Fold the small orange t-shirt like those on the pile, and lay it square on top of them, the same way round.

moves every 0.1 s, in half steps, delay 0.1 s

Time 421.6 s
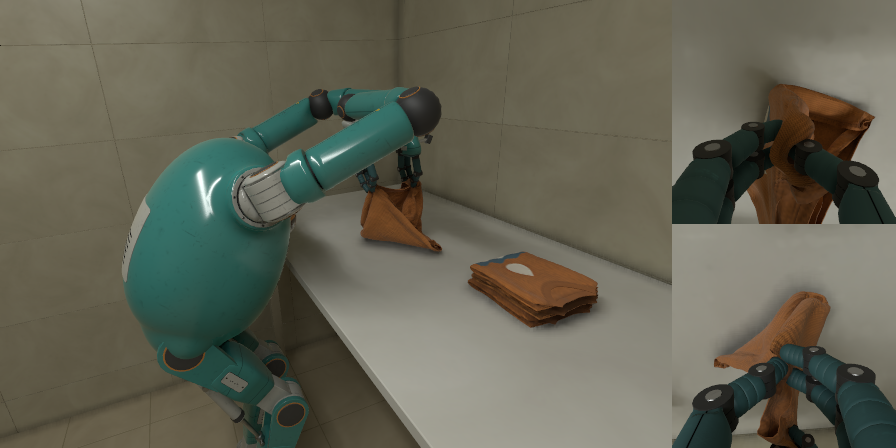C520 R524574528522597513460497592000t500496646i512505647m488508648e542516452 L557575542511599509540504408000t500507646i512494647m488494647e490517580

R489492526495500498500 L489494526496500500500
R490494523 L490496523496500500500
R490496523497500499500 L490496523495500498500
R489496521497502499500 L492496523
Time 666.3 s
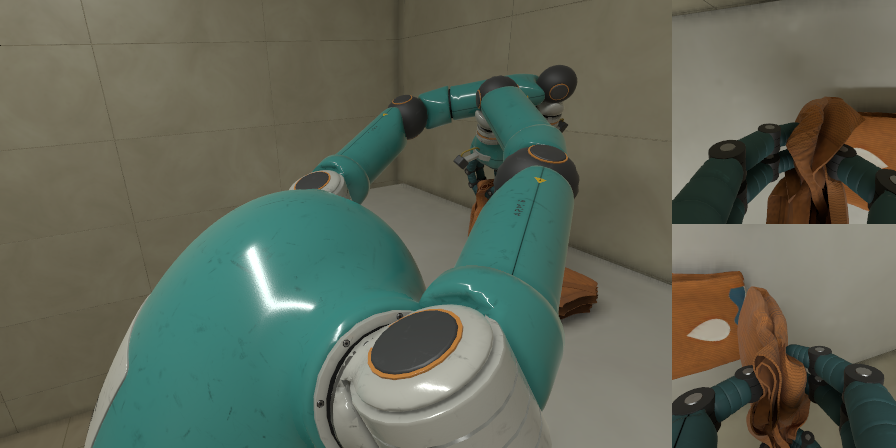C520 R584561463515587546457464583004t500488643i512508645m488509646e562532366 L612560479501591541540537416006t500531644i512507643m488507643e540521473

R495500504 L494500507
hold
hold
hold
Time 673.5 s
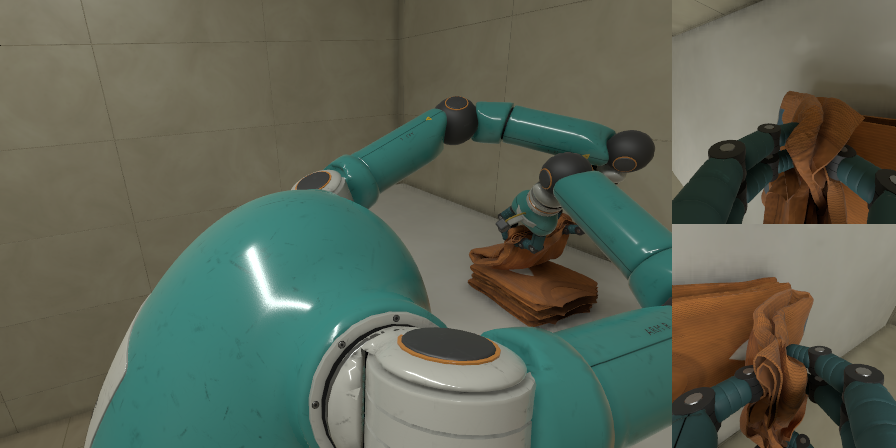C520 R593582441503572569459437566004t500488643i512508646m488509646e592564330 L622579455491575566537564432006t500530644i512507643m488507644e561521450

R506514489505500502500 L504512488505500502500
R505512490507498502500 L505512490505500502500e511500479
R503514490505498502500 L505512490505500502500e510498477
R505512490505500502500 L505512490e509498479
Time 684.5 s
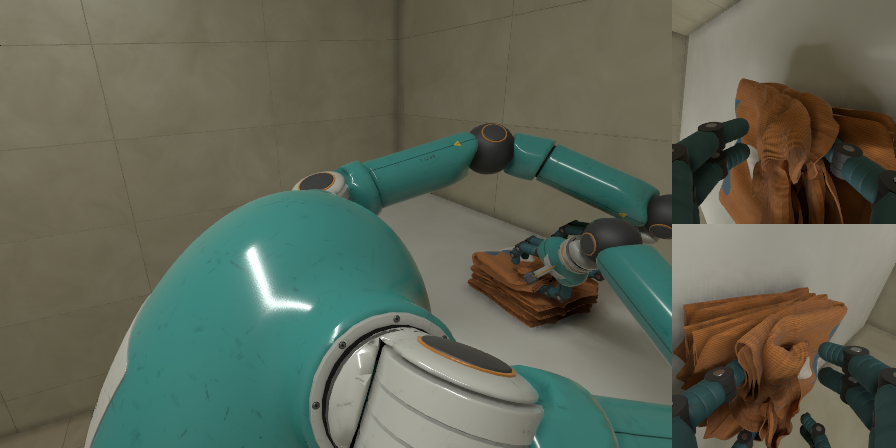C520 R596595425497561579456428554056t500463645i512536647m488536647e593582307 L625595441485565575538573444056t500537645i512464646m488464647e572533432

R506500493493502498500 L507500491495502498500
R508500493493502498500 L507500491493502498500
R508500493493502498500 L507500491493502498500
R506500493493504498500 L506500493493502498500
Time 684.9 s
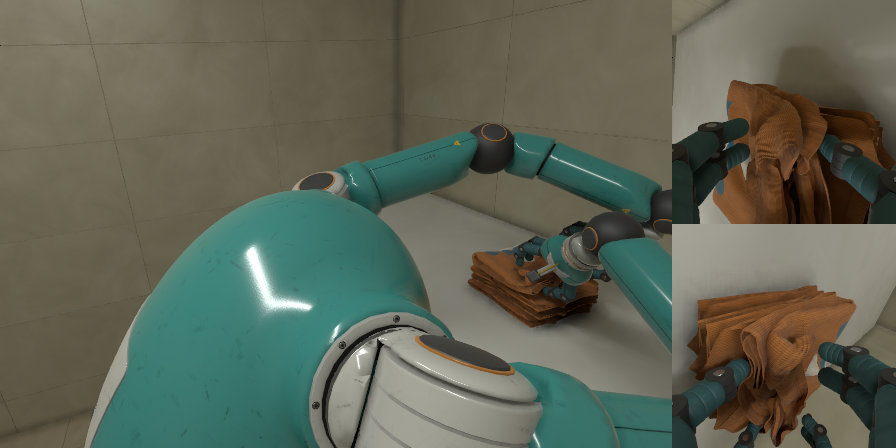C520 R597595423499565576456432558056t500463645i512536647m488536647e594580308 L627595439487569571538570439056t500537645i512464646m488464647e572533432

R506500493493504498500 L506500493493502498500
R506500493491502499500 L508500493490502497500
R506500493491502499500 L508500493490502497500
R504500494491502499500 L506500493490502497500
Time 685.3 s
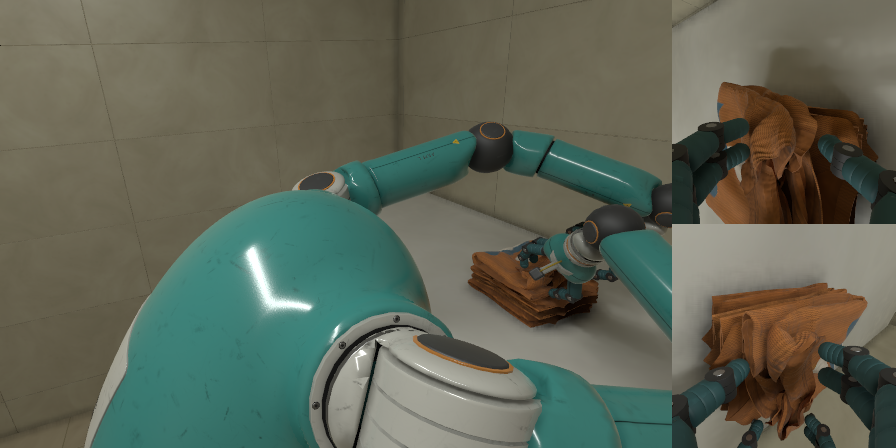C520 R599595421501570572457436563056t500463645i512536647m488536647e595577308 L628595437489573567538565435056t500537645i512464646m488464647e571532432

R507500495491504499500 L505500491491502499500
R505500496493504498500 L504500494493504498500
R503500497493502498500 L505500496493504498500
R501500497493502498500 L503500497493502498500
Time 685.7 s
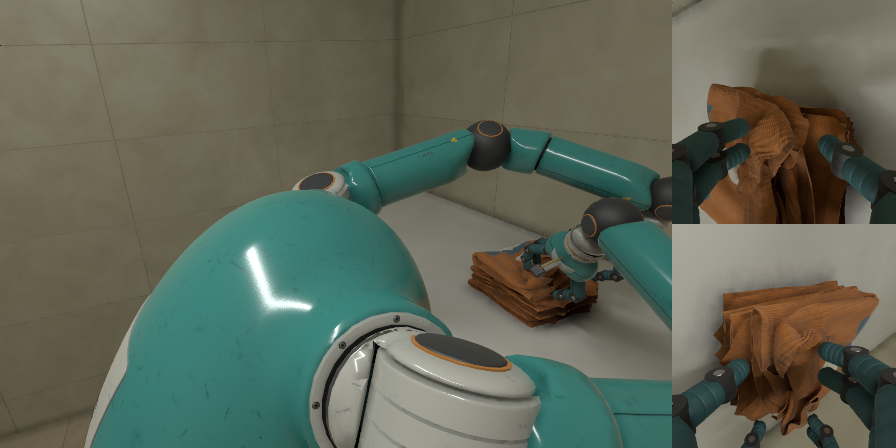C520 R600595420504574567458440568056t500463645i512536647m488536647e596574309 L630596436492577563538561430056t500537645i512464646m488464647e571532434

R502500499 L501500497495500498500
R502500499497500499500 L500500500497500499500
hold
hold
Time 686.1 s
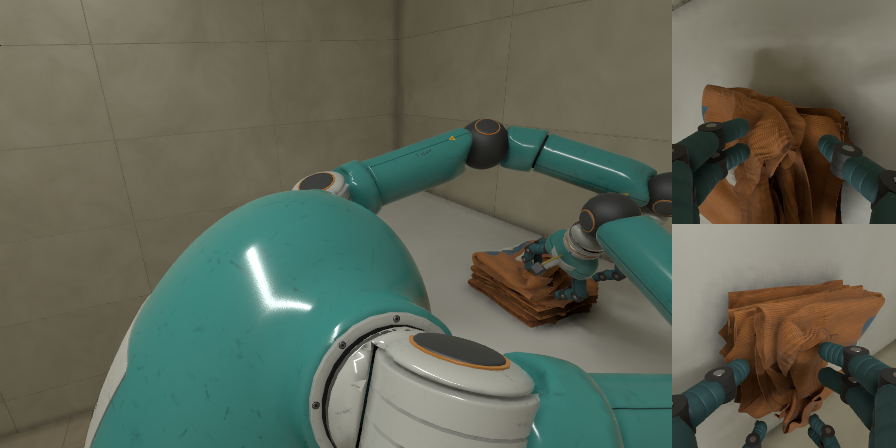C520 R601595420505576565458442570056t500463645i512536647m488536647e596573310 L630596435493579560538558428056t500537645i512464646m488464647e570531435

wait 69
R501494502496502500500t500494500i500506500m500506500 L500494500497500499500t500506500i500494500m500494500
R501486504493502498500t500486500i500514500m500514500 L501486502493500498500t500514500i500486500m500486500
R500482506491500499500t500483500i500517500m500518500 L501480504490500497500t500518500i500483500m500483500
R500482506489500500500i500513500m500513500 L502480506489500498500t500513500
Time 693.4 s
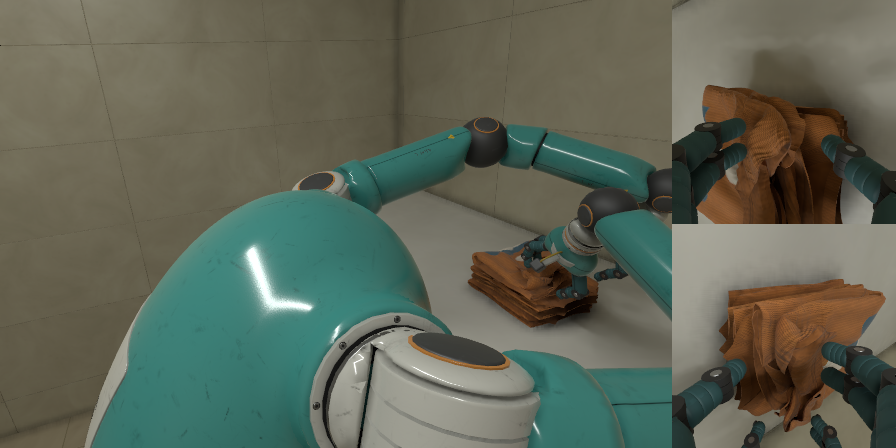C520 R601594420506577563458445572066t500458645i512541647m488541647e596571312 L630594435493581559538556427066t500542646i512459647m488459647e570530436

R499478509489502498500 L500478506489502498500
R497476510488502496500 L500474506488502496500
R495474510486502497500 L499472509486500497500
R494472511484502498500 L498474511486500497500
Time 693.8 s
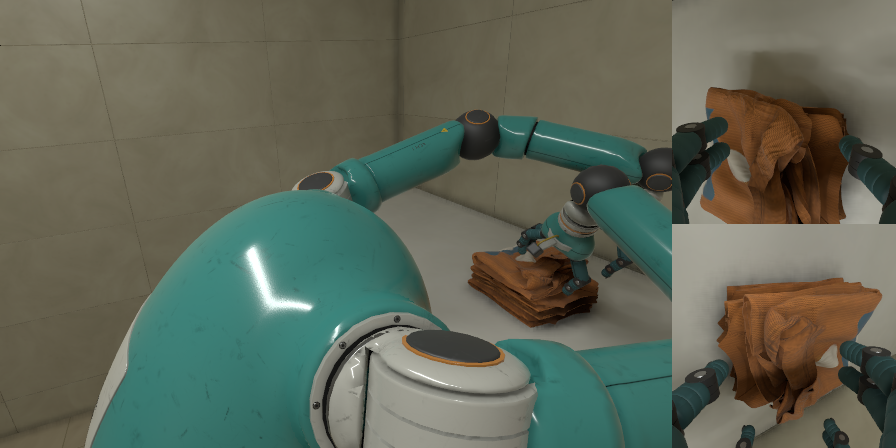C520 R601589422508582556458452577091t500445645i512553647m488553647e596564318 L630589436496586551539549422091t500555646i512447647m488447647e567527441

R492474514484502498500 L498476511486500497500
R491474516486502497500 L497474514485500495500
R491474516486502497500 L496474517485502495500
R488474520486500497500 L494476517485502495500
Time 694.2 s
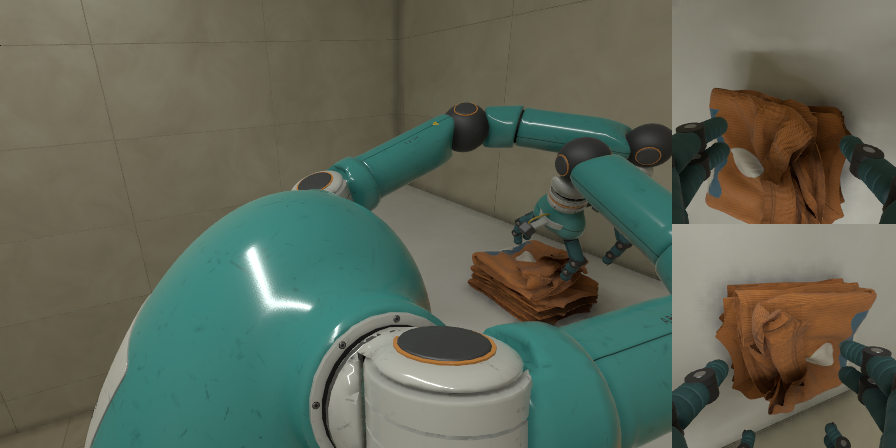C520 R600584425510588546459461583091t500445645i512554647m488554647e594555326 L630584439498591542540539417091t500555646i512446647m488447647e564524447

R486476520486500497500 L493478520486500497500
R487478522488502496500 L491478521488500496500
R487480522488502496500 L491480521490500495500
R486482520488502496500 L491484521490502495500
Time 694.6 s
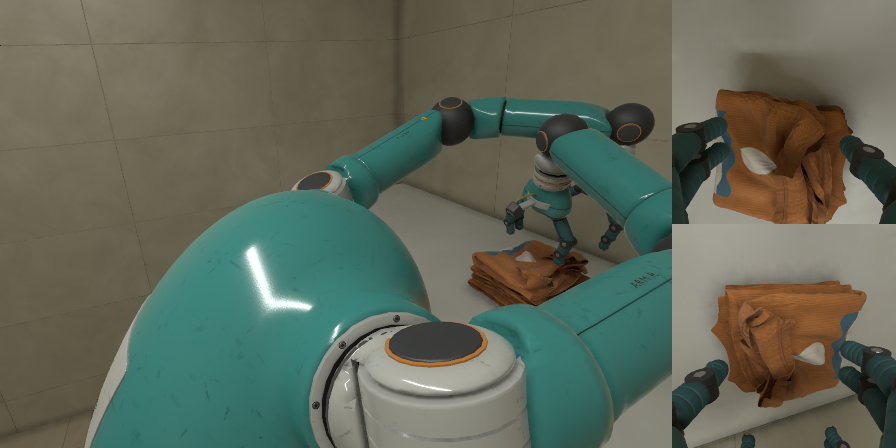C520 R597579429513592537459471586091t500445645i512554647m488554647e590548336 L629578443501595532540529413092t500555646i512446647m488447647e559522454

R488486518490500497500 L492486518490502497500
R489488517493500498500 L492488514493500498500
L497494508496500500500
hold
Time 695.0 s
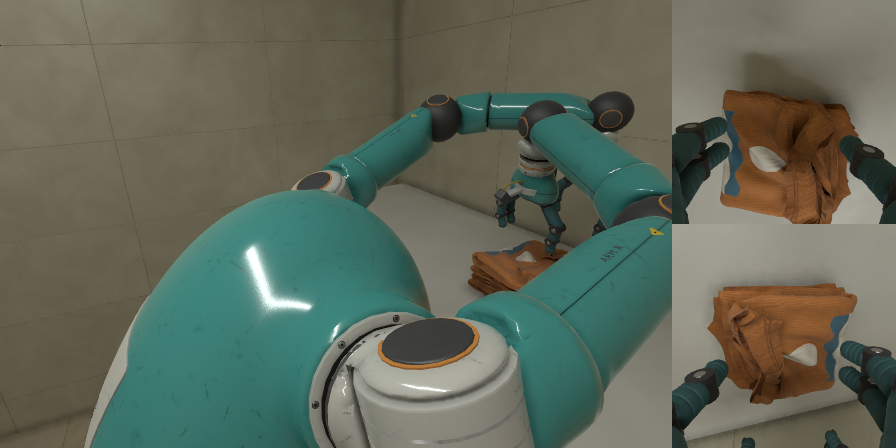C520 R595575433515594530459479589091t500445645i512554647m488554647e585542344 L627575446504597525540522411092t500555646i512446647m488447647e555521459

hold
R500500500
Rt500507501i500497500m500496500 Lt500494500i500504500m500503500
R501504502497500499500i500496500 L498504501497500499500t500493500i500505500m500504500
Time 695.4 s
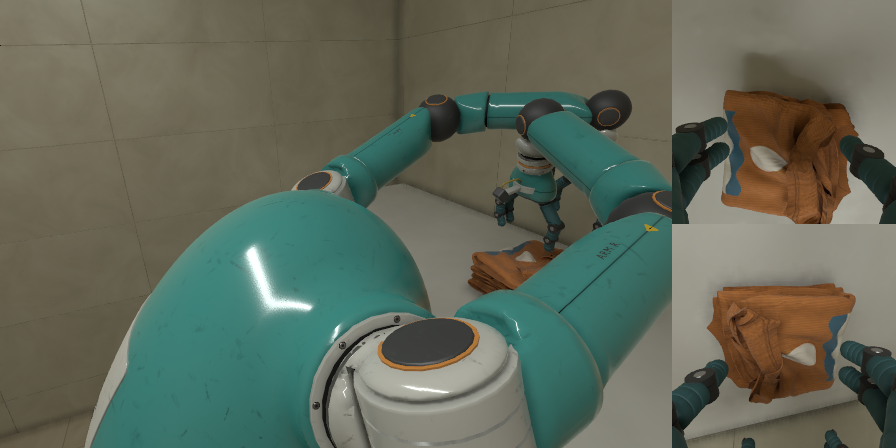C520 R595575433515594529459479589091t500445645i512554647m488554647e585542344 L627575447504597525540521411092t500555646i512446647m488447647e554521459

R503508501495500498500t500506500m500496500 L498508501i500505500m500504500
R503510503i500496500m500495500 L498510501496500500500t500498500i500505500m500504500
R503510503497502499500t500500499i500496500 L497510499496500500500m500504500
R503510501495502498500 L497510499495500498500t500499500
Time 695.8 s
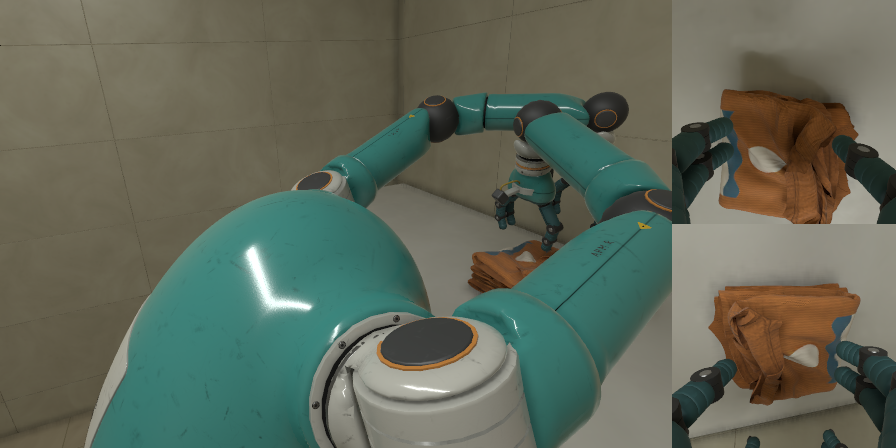C520 R595576433516595527459482589080t500452646i512550647m488549647e584542346 L626576447505597523540519410081t500549646i512451646m488451647e554521461

R501510502495500498500t500501500i500497500m500497500 L497510499493500498500t500501500m500501500
R501510502495500498500t500499501i500499500m500499500 L496510500t500495500i500506500m500505500
R503512501495500498500t500503501i500497500m500497500 L497512499496500500500t500501500i500501500m500501500
R503510501495500498500t500501500i500500499m500501500 L497512499495500498500t500495500i500504500m500504500e492496507
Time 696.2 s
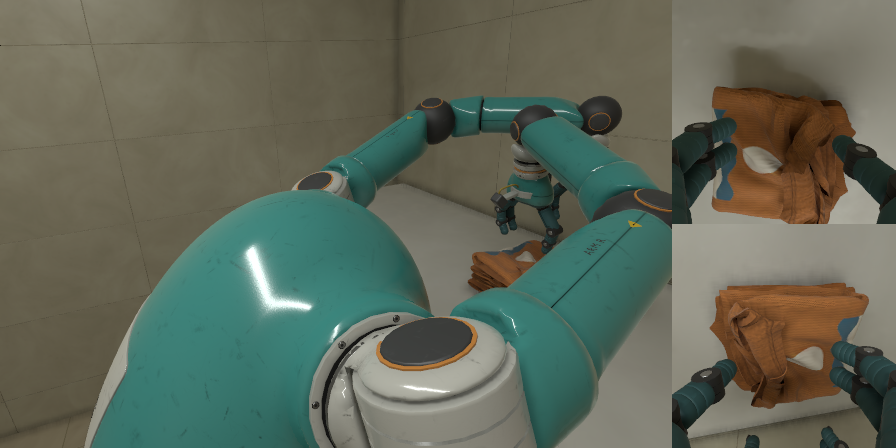C520 R596579434518596524459485590077t500452645i512546647m488546647e582542348 L626579446505598519540515410077t500548646i512454646m488454647e553523463

R503510501495502498500m500501500 L498510501493500498500t500501500i500497500m500499500e494498507
R501510502495502498500i500501500 L498510501493500498500
R501512502496500500500t500499500 L498512501496500500500i500497500m500498500
R503512503495500498500 L497510499496500500500
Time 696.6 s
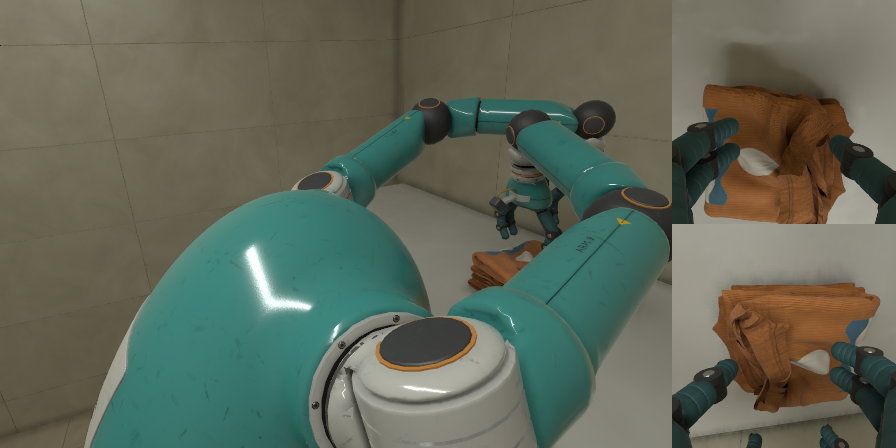C520 R596581434519596520460490591076t500453645i512546646m488546647e581542350 L625581446506599514540510409075t500547646i512455647m488455647e551523464

R503512501493500498500 L497512499493500498500
R503510501495500498500 L497512499493500498500
R501512502495500498500 L498510501496500500500
R502512499495502498500 L499510498496500500500
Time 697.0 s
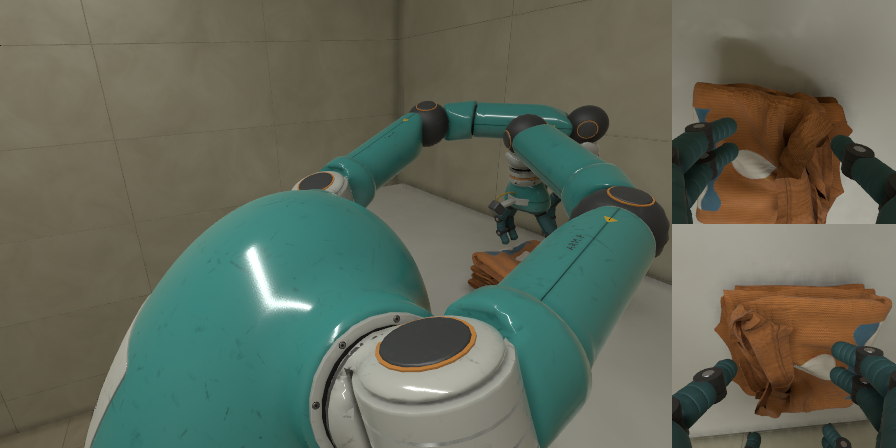C520 R597583434521597516459494591077t500453646i512546647m488546647e579543352 L625584446507599510541506409076t500548646i512454647m488454647e550524466

R502510499495502498500 L499512498493500498500
R500512500495500498500 L500512500493500498500
R498512501495500498500 L499512503495500498500
R500512500495500498500 L498512501495500498500
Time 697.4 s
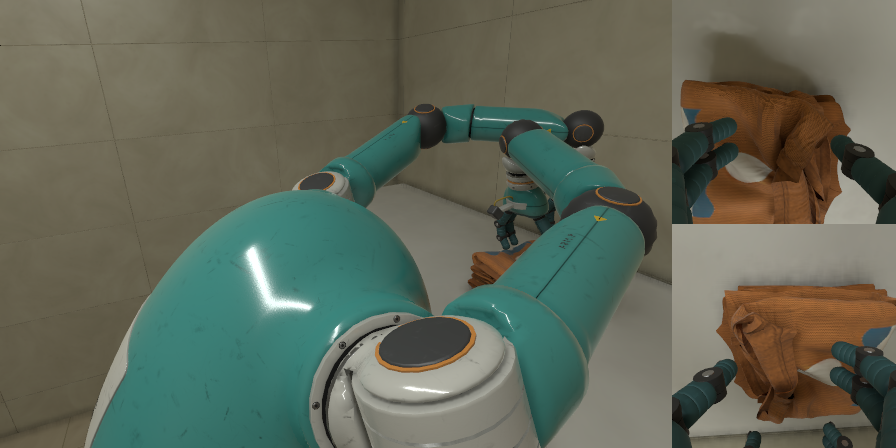C520 R597586434522597512460498592077t500453646i512546647m488546647e577543354 L625586446508600506540502409076t500548646i512454647m488454647e550526468

R502510499495500498500 L498512501495502498500
R502510499495502498500 L500512500496502500500
R500512500495502498500 L499510498495500498500
R500512500495500498500 L501510497495500498500
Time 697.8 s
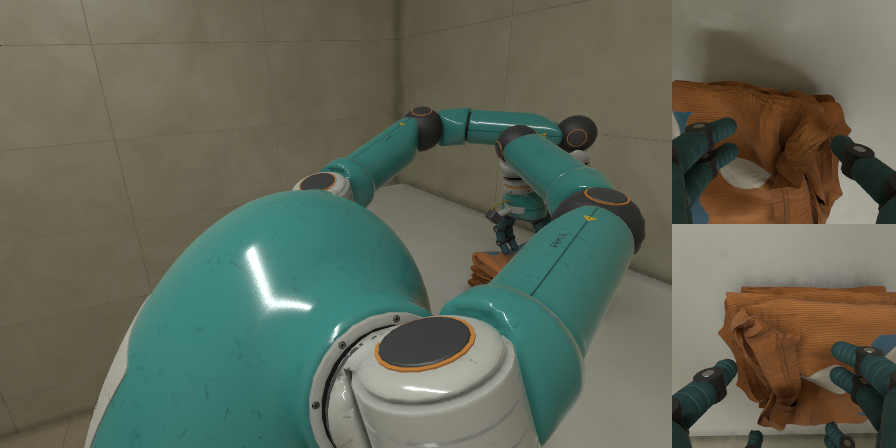C520 R597588434524597508461502592077t500453646i512546647m488546647e576544356 L624589446509600502540498408076t500548646i512454647m488454647e549527470

R499510498496500500500 L500510500495500498500
R499510498496500500500 L502512499495500498500
R499512498495502498500 L501512497495500498500
R501512497495502498500 L501512497495500498500
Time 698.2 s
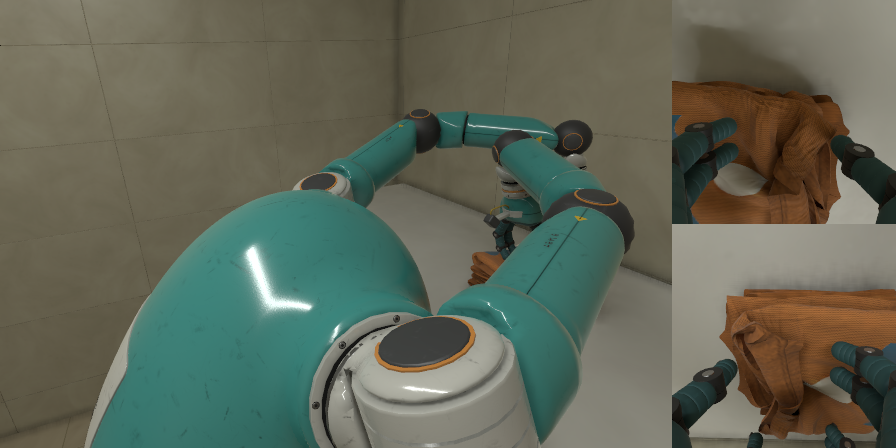C520 R597591433525597504461506592077t500453646i512546647m488546647e574545357 L625591446511599498540494408076t500548646i512454647m488454647e548529471

R501510497495500498500e493496505 L501510497495500498500
R501510497495500498500 L501510497495500498500
R501510497495500498500 L501510497495500498500
R500512496493500498500 L501512497493500498500
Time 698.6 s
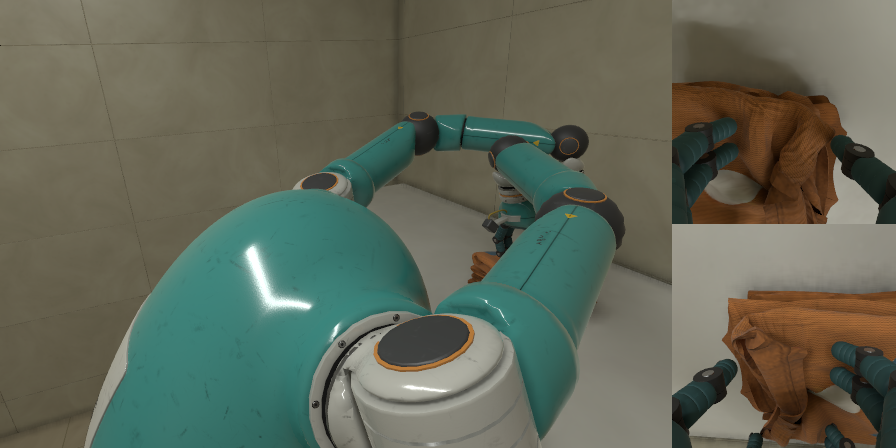C520 R597593433527596500462511592077t500453646i512546647m488546647e572544359 L625593445513599494540490409076t500548646i512454647m488454647e547530472

R500510496492502497500 L502510495493500498500
R502508495 L502508495495500498500
R503506492497500499500 L503506492
R505506490 L503506490497500499500
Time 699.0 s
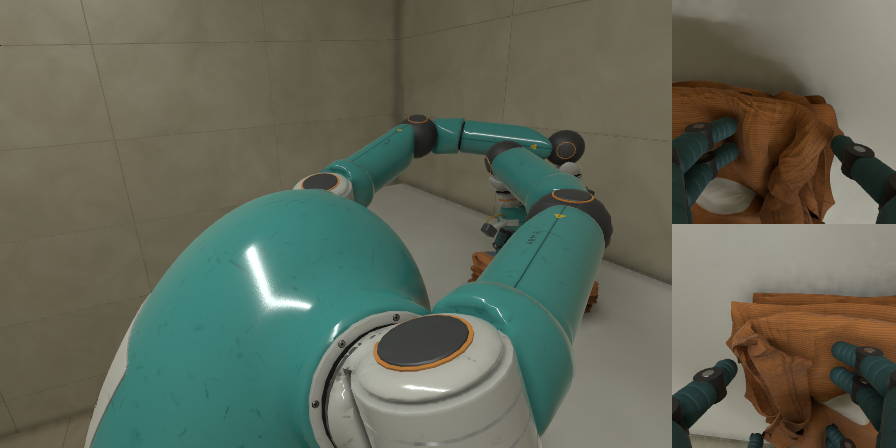C520 R598595432528596495463515592077t500453646i512546647m488546647e571545361 L625595444514599490539485409076t500548646i512454647m488454647e546532473

R505504490499500498500 L505506490
R505504490 L505504491
R505504491 L505502490499502498500
R505502491498500501500 L505502490
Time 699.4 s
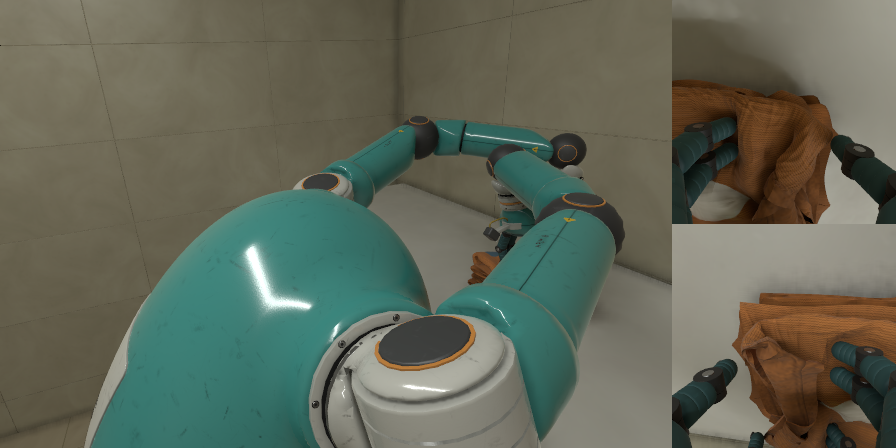C520 R599596429529595495463516591077t500453646i512546647m488546647e573546358 L626597442514598489539484410077t500548646i512453646m488454647e547532473

R505502490 L505504490
R505502490 L505504490
R505502490 L505502490
R505500490 L505500490
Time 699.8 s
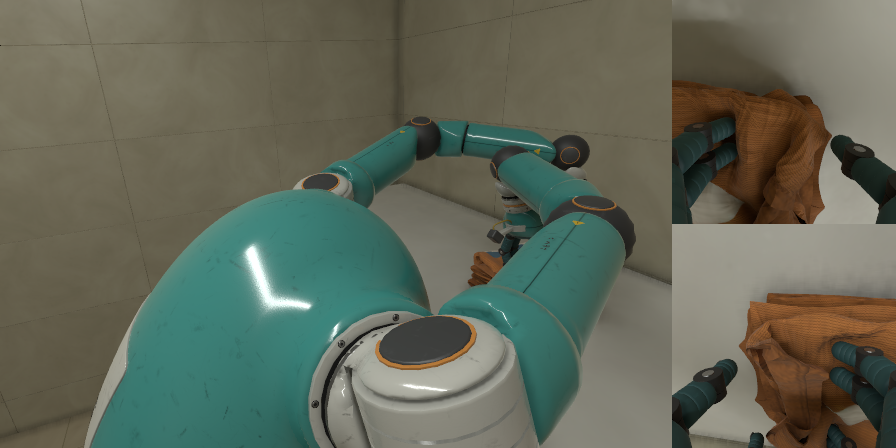C520 R600597427529596494463517591077t500453646i512547647m488546647e575547357 L627597439515598488538483409077t500548646i512453646m488454647e548533472

R505500490 L505500490i500501500
R505500490i500499500 L505500490
R505500490 L506500489
R505500490 L506500489
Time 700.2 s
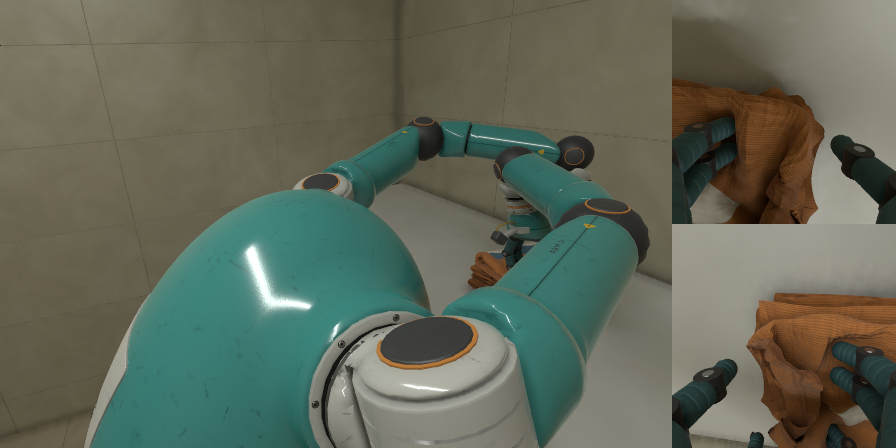C520 R600597425529596494463517591077t500453646i512547647m488546647e577547354 L628597437515598488539483409077t500548646i512453646m488454647e550533471

R506500489 L505500490
R505500490 L505500490
R505500490 L505500490
R505500490499500498500 L505500490
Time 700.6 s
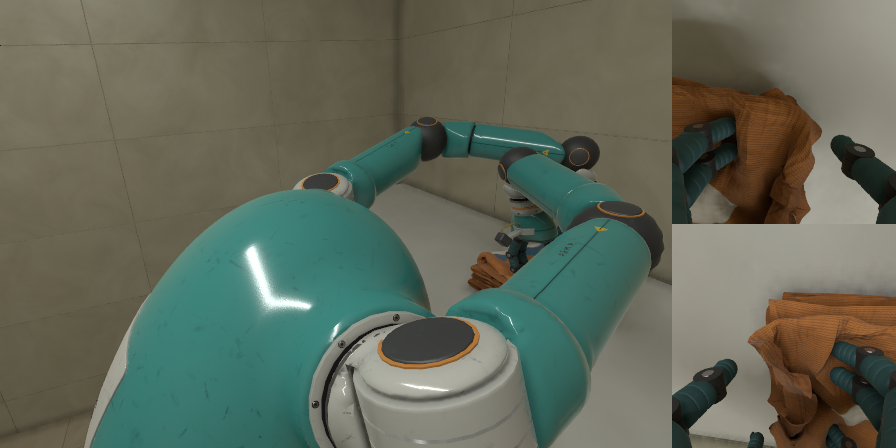C520 R601597423529596494463517591077t500453646i512547647m488546647e579547352 L629597435515598488538483409077t500548646i512453646m488454647e551533469

R505498490i500498500 L505498490
R505498490 L505498490
Lm500500499
hold
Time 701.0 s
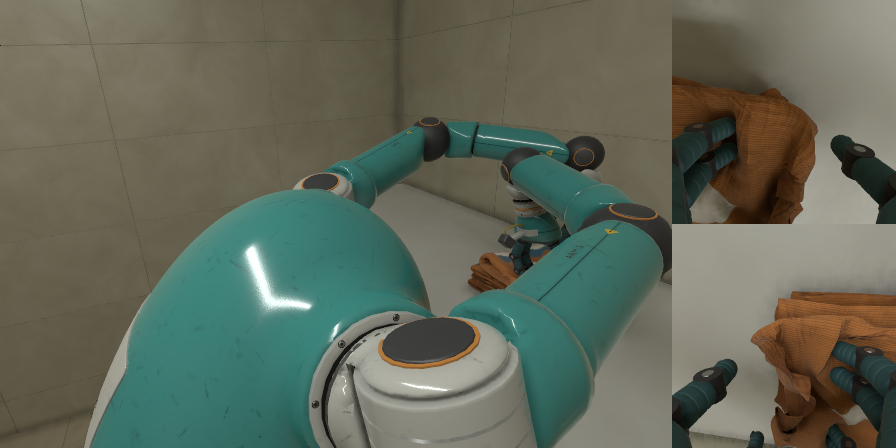C520 R602597421530595494463517591077t500453646i512546647m488546647e581547350 L630597433515598488538483409077t500548646i512453646m488454647e552533468

Lm500501499
Lm500501500
Lm500500501
hold
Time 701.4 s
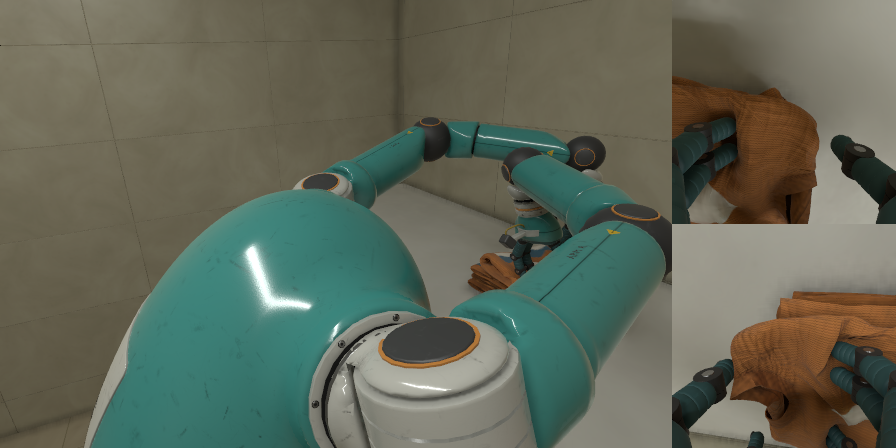C520 R603597420530595494463517591076t500453646i512546647m488546647e581547350 L630597433515598488538483409077t500548646i512453646m488454646e552533468

hold
hold
hold
hold
hold
hold
Ri500499500
Ri500499500
Ri500499500
Ri500500499
Ri500500499
Ri500501500
Ri500500501
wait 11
R499502503i500500499
R498502505501500502500 L500502504
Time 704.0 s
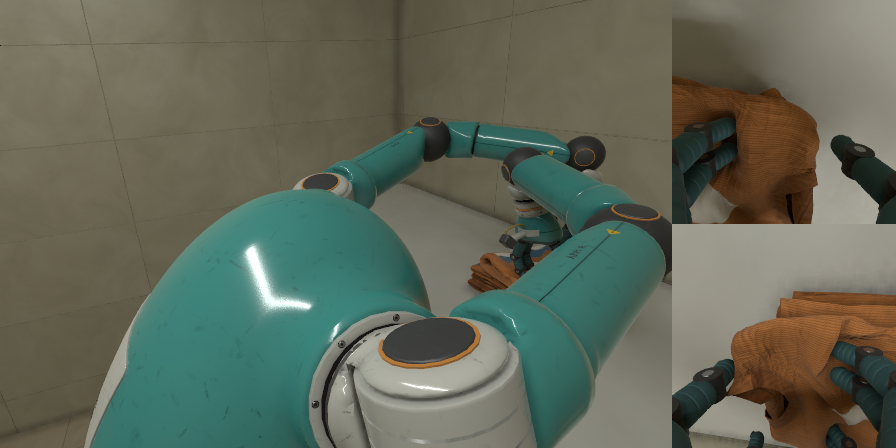C520 R603597420530595494463517591077t500453646i512546647m488546647e581547350 L630597433515598488538483409077t500548646i512453646m488453647e552533468

R497502508 L497502508
R497502508 L495504509
R495504510502500499500i500500501 L495504509
R495504510503500501500 L495504510501498502500
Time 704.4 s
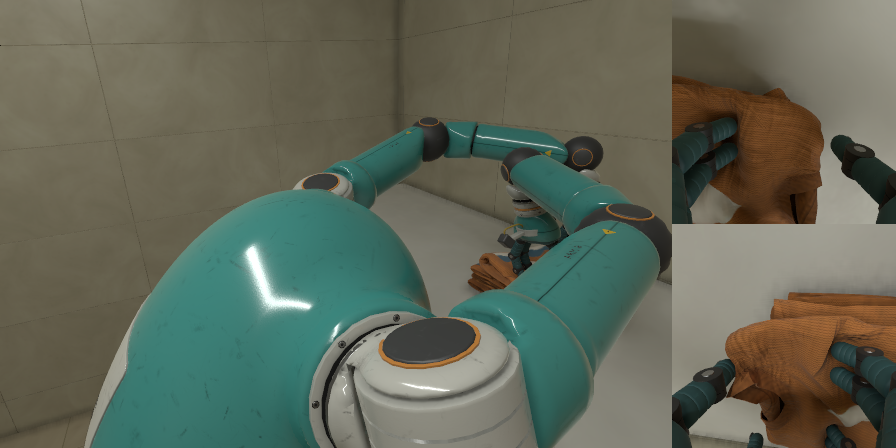C520 R602597422529596494463517591076t500453646i512546646m488546647e580547351 L630597434515598488538483409077t500548646i512454646m488454647e552533469

R495504510 L495502510
R495502510501500502500i500501500 L495502510503500501500
R495502510i500502500 L495504510i500499501
R495504510503500501500 L495502510
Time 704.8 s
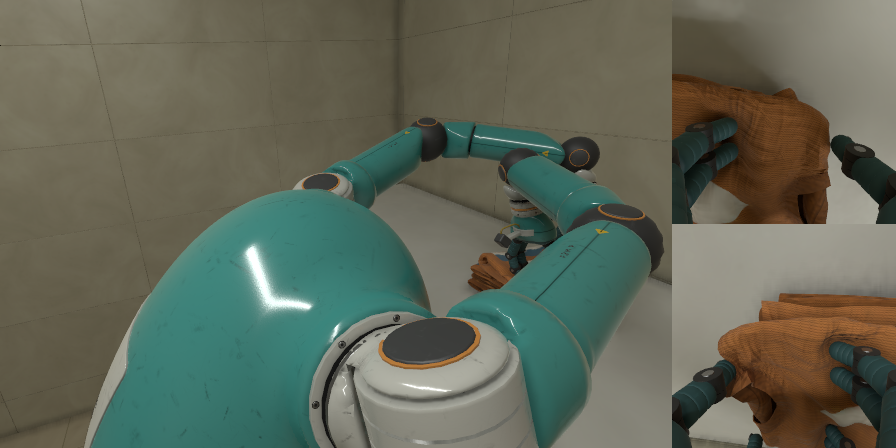C520 R601598424528596495463515591076t500453646i512545647m488546647e579548353 L629598436514598489539484409076t500548646i512454646m488454647e551533470

R495504510i500503500 L496502512501500502500i500499500m500500499
R495502510503500501500 L496504512503500501500
R496502512i500504500 L495504510503500501500
R496504512503500501500 L495502510503500501500i500498500m500498500
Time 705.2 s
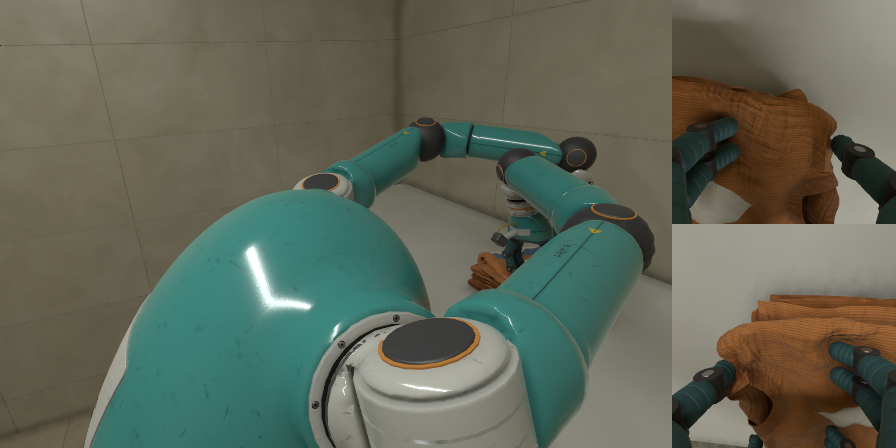C520 R600598426527596497462513592076t500453646i512544647m488546647e578548354 L628598438514599491539486409076t500548646i512455647m488455646e550533470

R495502510i500505500 L495502510503500501500
R495502510503498501500 L495502510503500501500i500497500
R494502511503498501500i500505500 L495502510503500501500
R495504510503500501500i500505500 L495502510503500501500
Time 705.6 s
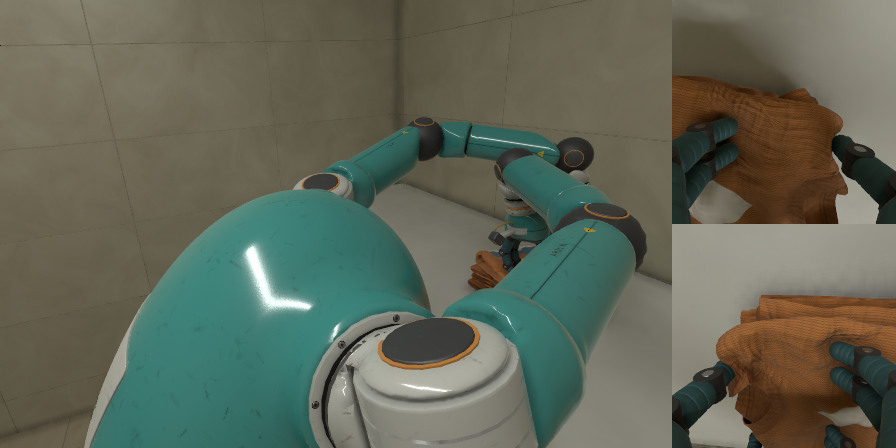C520 R599598428526596499462511592076t500452646i512545647m488546647e577548355 L627598440513599493539488409076t500548646i512455647m488454646e549533471

R496504512503500501500 L495502510503500501500
R496504512503500501500 L495502510m500498501
R495502510 L496502512503500501500
R495502510502500499500 L496502512
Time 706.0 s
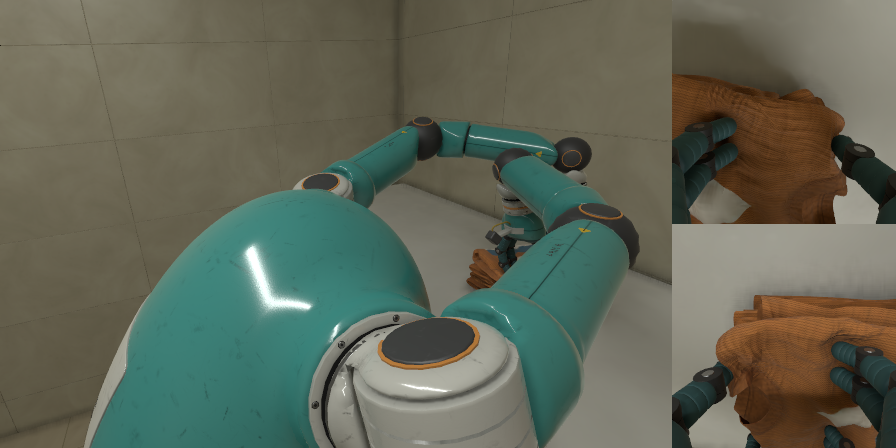C520 R598599431525597501462509592077t500452646i512547647m488546647e576549356 L626599443512599494539490409077t500548646i512454647m488454646e549533472

R497502510503500501500 L495502510503500501500
R497502508 L497502508
R498502505 L498502505501498502500e501494497
R498502505i500502500
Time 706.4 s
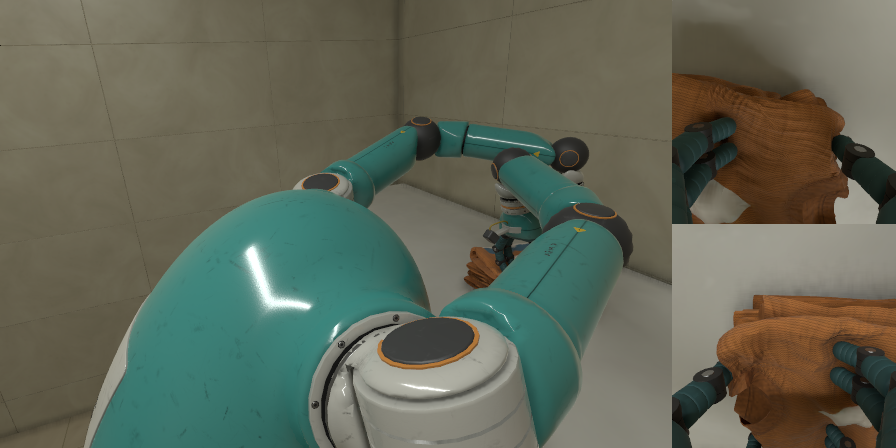C520 R597599433524597503462507592077t500452646i512547647m488546647e574549357 L625599445511599496539492408077t500548646i512453647m488453647e548533472

L501500502500500500500
Lm500500499
Ri500502500
hold
Rt500496500i500506500m500504500 Lt500504500i500495500m500496500
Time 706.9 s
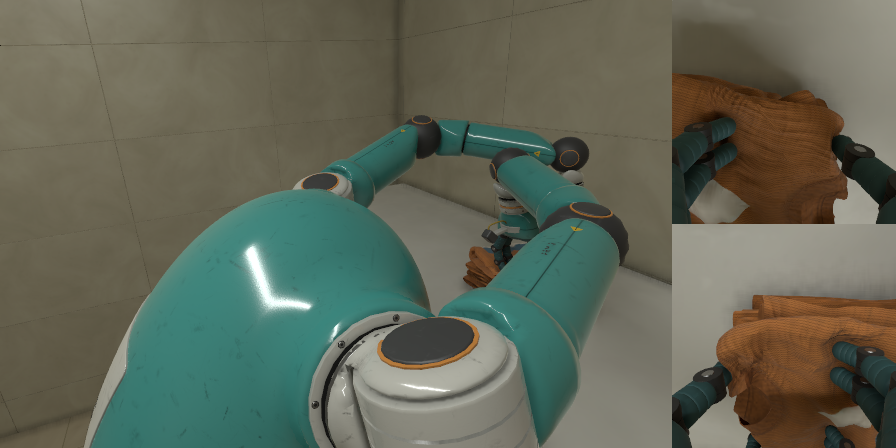C520 R597599433524597503461507592077t500453646i512547646m488546647e574549358 L625599445511599497540493409077t500548646i512453647m488453646e548532472

R502496499t500488500i500516500m500512500 L500496500t500512500i500485499m500486500
R501490497t500483500i500524499m500517500 L500488500t500513500i500477498m500478499
R499484498502500499500t500488500i500524498 L500482500t500512500i500478498m500480499
R499480498t500492500i500517497 L499480498501500497500t500508499i500490499m500493499
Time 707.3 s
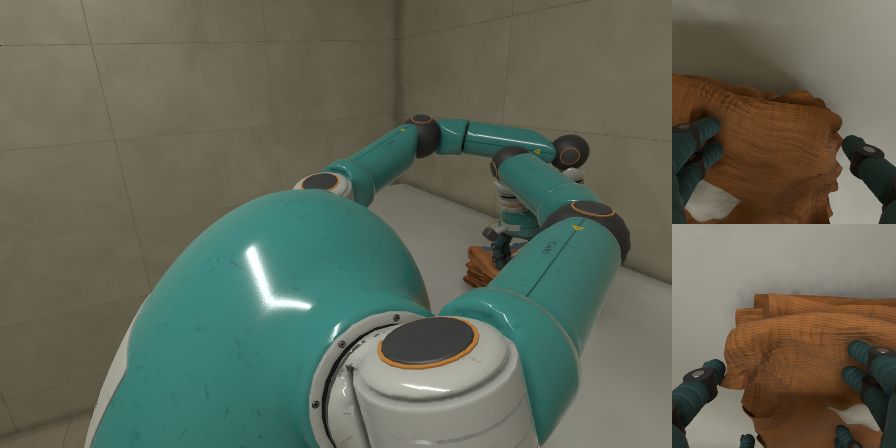C520 R597597433525597503461507592105t500440646i512564647m488559647e574548358 L625597445511599497540493409105t500559646i512437646m488437646e548531472

R501476497500498500500i500502499 L501478497i500502501m500501501
R499476498i500493501 L501476497i500506501m500504501
R499474498502500499500i500491502e503478497 L500474500502502499500
R499472498504500500500i500494501 L500472500504500500500t500501500
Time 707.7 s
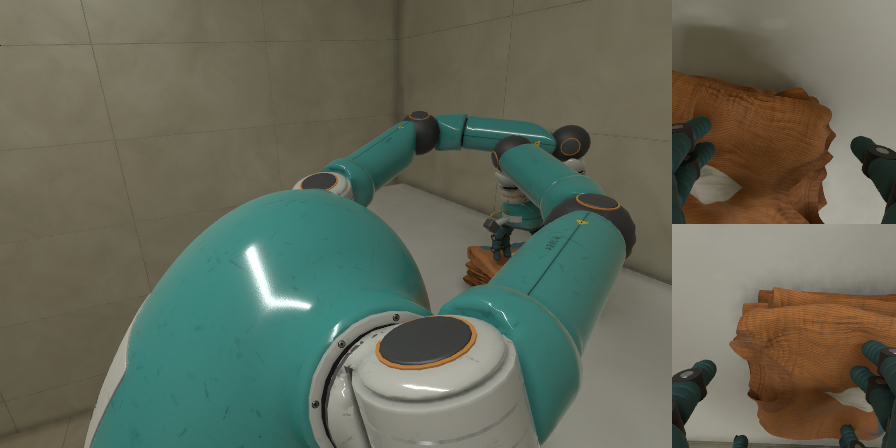C520 R597592433525597504461506592114t500435646i512569646m488563647e575546357 L625592445512599497540493408113t500565645i512434646m488435647e547530472

R499472498507500502500 L500472500507500502500m500501500
R498472501508498503500 L503472501510500503500
R496472501508498503500 L501472504510500503500
R496472501510498503500 L501472504510500503500
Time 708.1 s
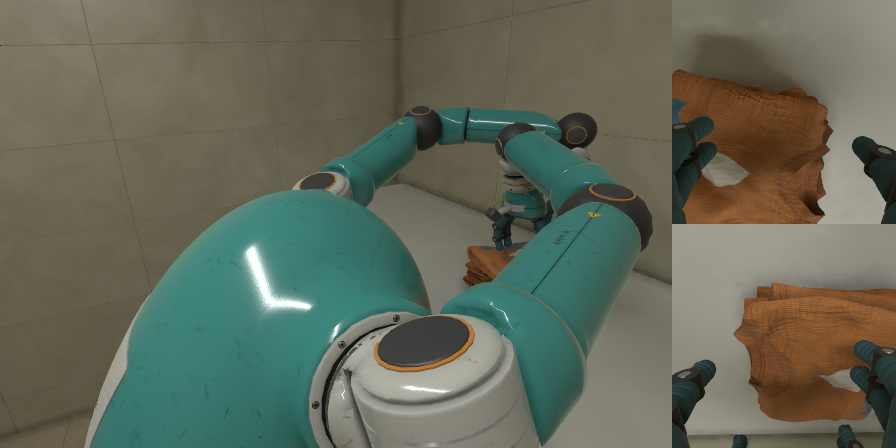C520 R597586433523597509460501592113t500434646i512564647m488563647e577542354 L625586445511599503539498408113t500566645i512435646m488436647e548527470

R494472502510500503500 L500472506510498503500
R494474502510500503500 L500474506510498503500
R495474504508498503500 L502474506510500503500
R495476504508498503500 L503476507510500503500
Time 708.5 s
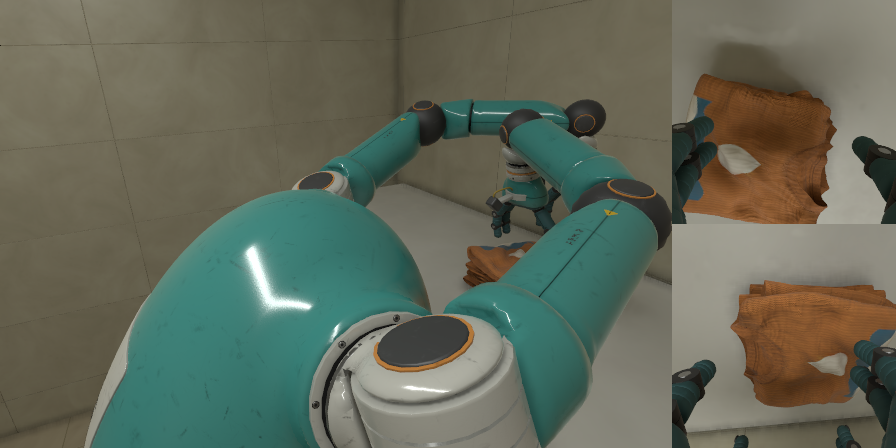C520 R595580433521596516459494591113t500434646i512564647m488563647e579540352 L625580447509599510540506409113t500566645i512435646m488436647e549524467

R495478504508500503500 L501478508509500501500
R495480504508500503500 L501480508507500502500
R494484507507498502500 L501484508507500502500
R496486506 L500486506
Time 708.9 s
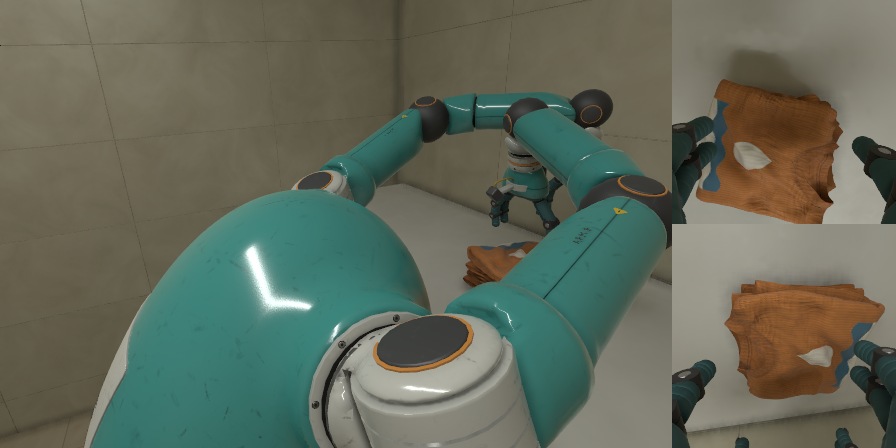C520 R594575434519596522459488590113t500434646i512564647m488563647e580539350 L625575449508598516540512409113t500566645i512435646m488436647e550522465

R497492503503500501500 L501492504503500501500
L501496502
hold
R502500499
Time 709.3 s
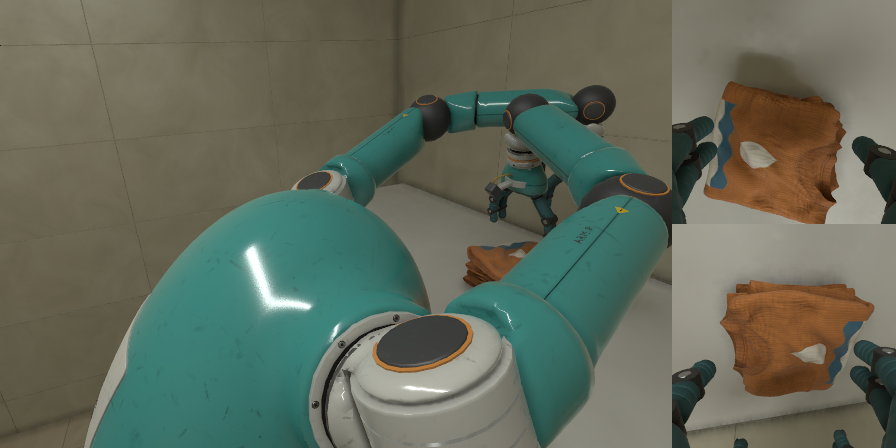C520 R593574435518596523459486590113t500434646i512564647m488563647e580538350 L626574449507598518540514409113t500566645i512435646m488436647e551521464

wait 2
L501502502t500492501i500509501m500507500
L502504506t500488501i500513501m500511500
L501506508499500498500t500489500i500512500m500511500
L502506510t500493500i500511500m500511500e495498504
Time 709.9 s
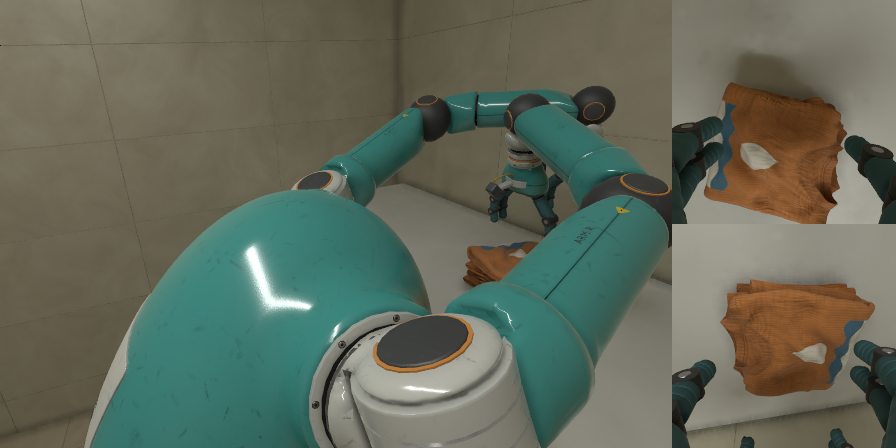C520 R594574435518596523459486590113t500434646i512564647m488563647e580538350 L626574450507598518540513409096t500557646i512445647m488444647e551521464

L502506510t500496500i500511500m500512500e496496501
L504506509499500498500t500496500i500512500m500512500
L503508507t500494500i500511500m500512500
L501508508499500498500t500492500i500510500m500510500
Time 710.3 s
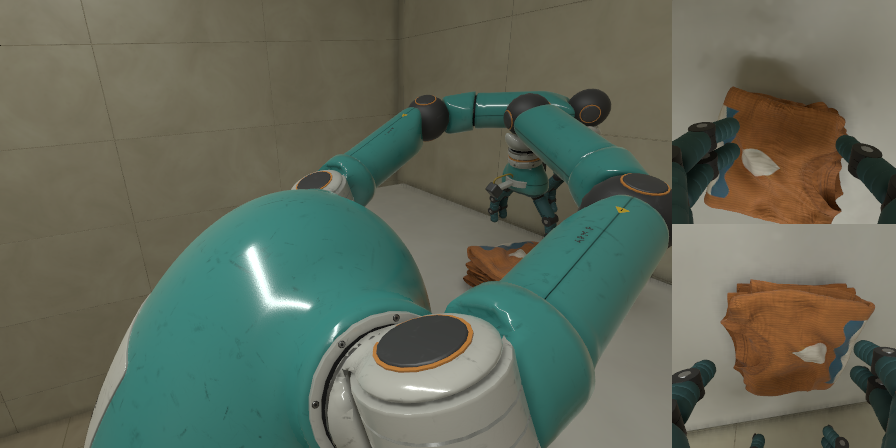C520 R594574435518596523459486590113t500434646i512564647m488563647e580538350 L626576452509598517540512409077t500551646i512458647m488457647e550521465

L502506510t500491500i500505500m500505500
L504506509499500498500t500491500i500504500m500504500
L504508509t500491500
L503508507t500498499i500504499m500504499
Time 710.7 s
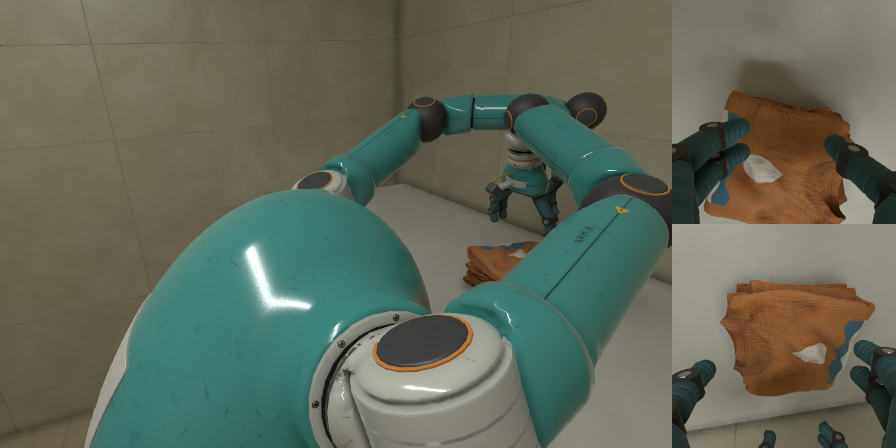C520 R594574435518596523459486590113t500434646i512564647m488563647e580538350 L627577454510598517540511409059t500541646i512465647m488464647e550522466

L501506508499500498500t500491498i500509498m500509498
L503506507t500497500i500502500m500502500
L504508509497500499500i500497501m500498501
L503508507t500501501i500495501
